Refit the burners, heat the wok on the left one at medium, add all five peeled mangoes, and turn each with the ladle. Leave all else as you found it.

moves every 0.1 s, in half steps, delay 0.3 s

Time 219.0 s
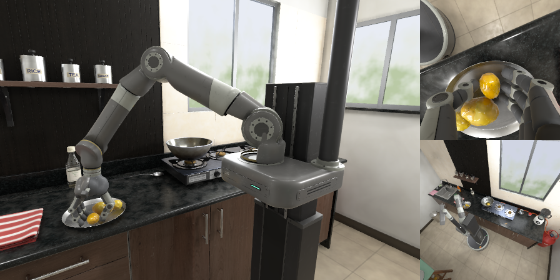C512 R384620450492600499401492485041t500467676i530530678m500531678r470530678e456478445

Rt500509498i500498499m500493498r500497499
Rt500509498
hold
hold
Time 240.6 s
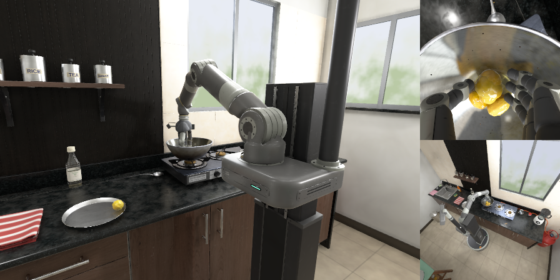C512 R458584577499599490503510599067t500454676i530544678m500544678r470544678e491480498

R498426500
R494418490500496498500t500505500i500495500m500495500r500495500
R483416474500490500500
R467432449500484500500t500505500i500495500m500495500r500495500
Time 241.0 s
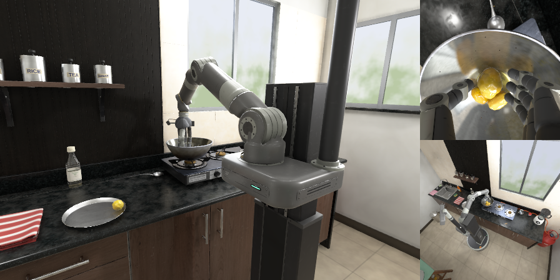C512 R458579577499599490503510599070t500452676i530545678m500546678r470545678e491477496

R454458427500478500500t500502500i500499500m500499500r500499500
R444480410502474498500t500505499i500497499m500497499r500497499
R437490398502476500500t500502500i500499500m500499500r500499500
R435494392500480500500t500504500i500497500m500497500r500498500
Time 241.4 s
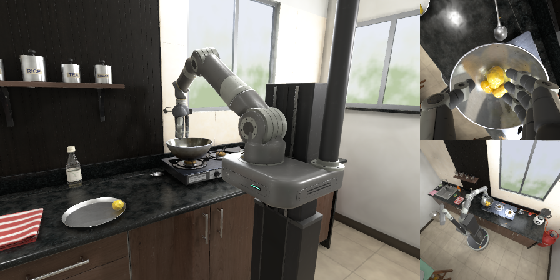C512 R454560571500600490496510599062t500456676i530541678m500542678r470541678e492468489

R439496396500482500500t500499500i500499500m500499500r500500501
R439498398502482500500t500499500
R437500396502480500500i500501500m500501500
R433500392500476500500
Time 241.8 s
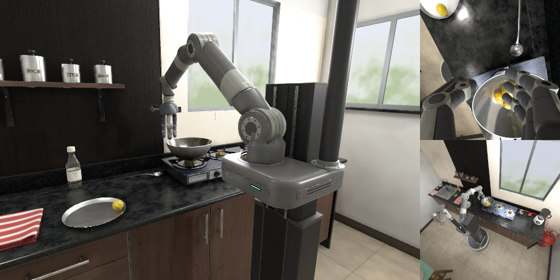C512 R440556549501600492478508597057t500459676i530540678m500540678r470540678e489457475

R433500392500476500500
R433500392502476500500e493486458
R433500392502476502500
R435506392502474502500
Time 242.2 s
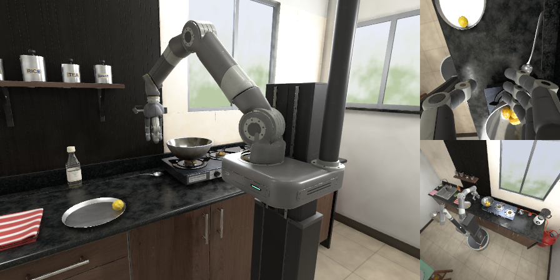C512 R426556526502600494462506592057t500459676i530539678m500539678r470540679e487451462

R435518394502474500500
R437536398502472500500
R443558406502470502500
R452580419502470502500
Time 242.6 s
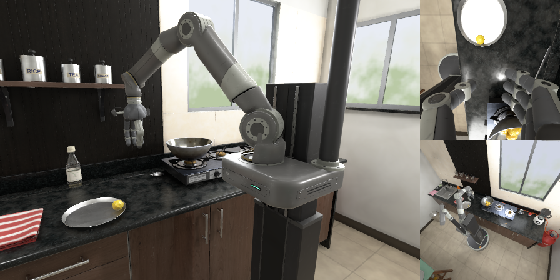C512 R411557502502600496445504584058t500458676i530539678m500540678r470540679e484449453

R462598437502472504500
R471606453500474504500
R481608467500476504500
R487594478502480504500
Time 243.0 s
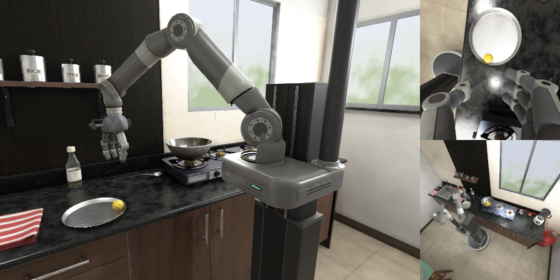C512 R398569481503600499428503569058t500458676i530539678m500540678r470540679e476454447

R492568486502486502500
R496540494500492502500
hold
hold
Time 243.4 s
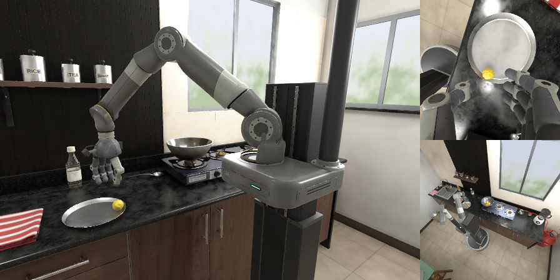C512 R393593473501600500416501555058t500458676i530539678m500540678r470540679e467464447

hold
hold
R500500500
hold
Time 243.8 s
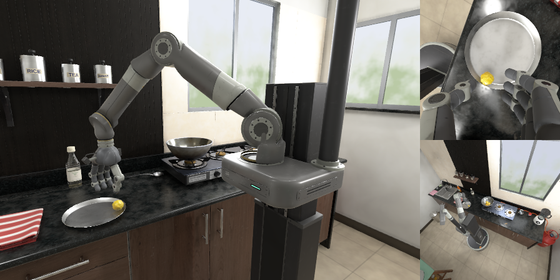C512 R393598472501600500414501552058t500458676i530539678m500540678r470540679e465466447

hold
R510518510494490490500t500501500i500499500m500499500r500499499
R517536520491478480500
R515548524491478478500
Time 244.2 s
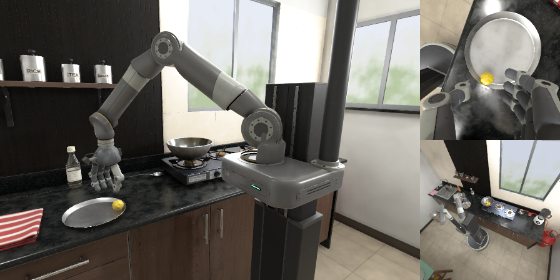C512 R393598472500600500414500552058t500458676i530539678m500540678r470540679e465466447

R514552518490482482500
R510552508494488490500
R504548504
R500544500
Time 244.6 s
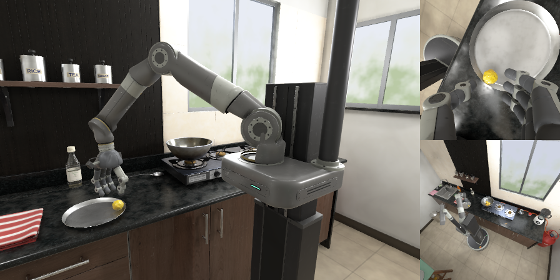C512 R395604475513599495410513541057t500459676i530539678m500539678r470539678e460474452

R500538500t500503500i500497500m500497500r500497500
R496522502500500500500i500499500m500498500r500499500
R490506504t500503500i500497500m500497500r500498500
R490500504i500499500
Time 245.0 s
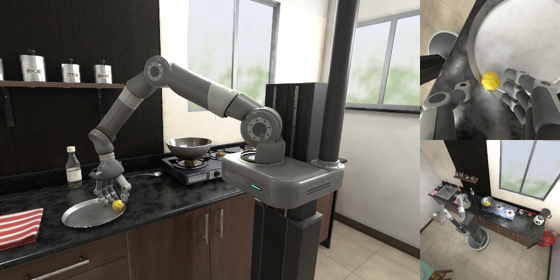C512 R397615476518598493408519535056t500459676i530539678m500539678r470539678e456484455

R490502504502500504500t500505499i500497499m500497499r500497500e502500508
R490502504504500510500t500501500i500499500m500499500r500500501
R492504504506500516500t500503500i500498500m500498500r500499500
R492504504509500522500t500500501m500499500r500498500
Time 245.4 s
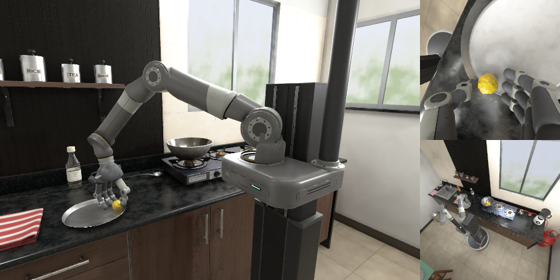C512 R395618477518598493408519535051t500462676i530536678m500536678r470537678e454487456

R494504502511500526500t500502500
R498502500508500518500t500499500
hold
R500500500500500502500t500499500
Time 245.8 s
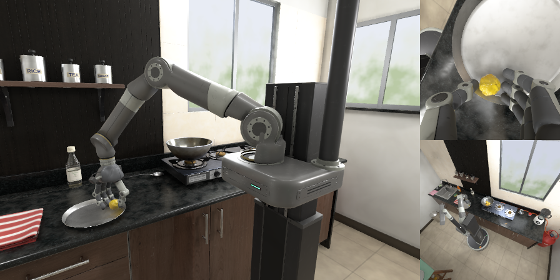C512 R393619478507600498407507536047t500464676i530535678m500534678r470535678e456483456

Rt500504500i500496500m500496500r500496500
Rt500512500i500488500m500489500r500488500
R500500500t500512500m500489500r500488500
Rt500512500i500488500m500488500r500488500
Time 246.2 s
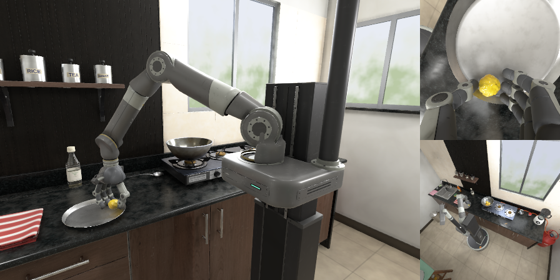C512 R392620478498600501407498536047t500464676i530534678m500534678r470534678e458479455

Rt500504499i500499500m500495499r500499500
Rt500508497i500499499m500492497r500499499
Rt500509497i500499499m500490497r500499499
hold
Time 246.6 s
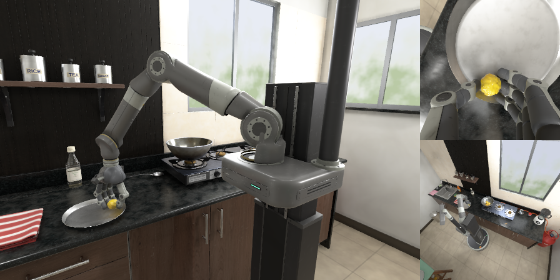C512 R392620478498600501407498536037t500470677i530522678m500531680r470522678e458479455

hold
hold
R500498500500500498500
R498490500496500494500
